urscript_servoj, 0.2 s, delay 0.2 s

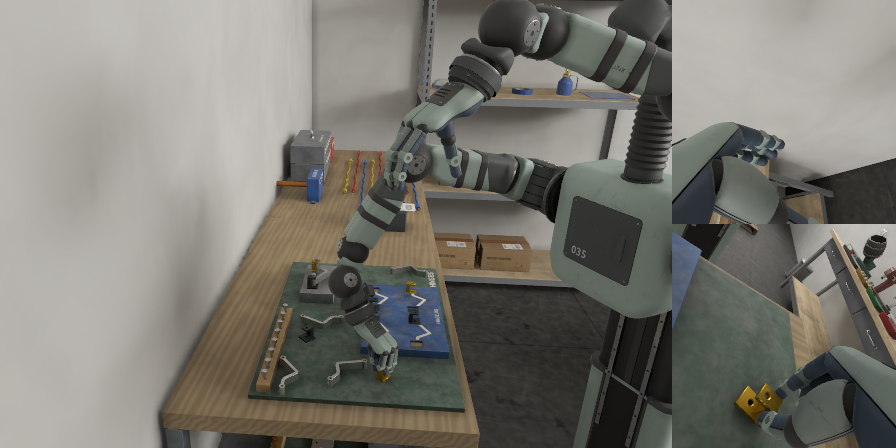R joints 108 17 -2 84 -35 -43 -109, 453 -204 901, 1 0 -100, -39 92 0, 4, tips 13 27 104, 13 51 105, 6 36 56, -8 34 51. L joints 157 -9 28 54 43 -60 -17, 567 58 1415, 0 0 -100, -100 0 0, 81, tips 13 10 103, 18 -89 104, 3 -89 105, -11 -90 102. Torso joints 827. Base. Camera 951 604 1613, -40 -84 -38, -90 43 2
servoj([1.8926, 0.2924, -0.0416, 1.4606, -0.6156, -0.7457, -1.9062]) # right
rq_move(243) # right
set_thumb([0.013, 0.027, 0.104]) # right
set_index([0.013, 0.051, 0.105]) # right
set_middle([0.006, 0.036, 0.056]) # right
set_ring([-0.008, 0.034, 0.051]) # right
servoj([2.7355, -0.1572, 0.4867, 0.9499, 0.7423, -1.0454, -0.2884]) # left
rq_move(0) # left
set_thumb([0.013, 0.010, 0.103]) # left
set_index([0.018, -0.089, 0.104]) # left
set_middle([0.003, -0.089, 0.105]) # left
set_ring([-0.011, -0.090, 0.102]) # left
set_torso([0.827])
set_base([0.000, 0.000, 0.0000])

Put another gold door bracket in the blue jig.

servoj([2.0440, 0.3183, -0.0915, 1.6303, -0.5956, -0.6972, -1.8467]) # right
rq_move(255) # right
set_thumb([0.014, 0.038, 0.100]) # right
set_index([0.015, 0.041, 0.101]) # right
set_middle([0.006, 0.036, 0.053]) # right
set_ring([-0.008, 0.034, 0.049]) # right
servoj([2.7378, -0.1563, 0.4883, 0.9528, 0.7432, -1.0442, -0.2882]) # left
set_base([0.000, 0.000, -0.0003])
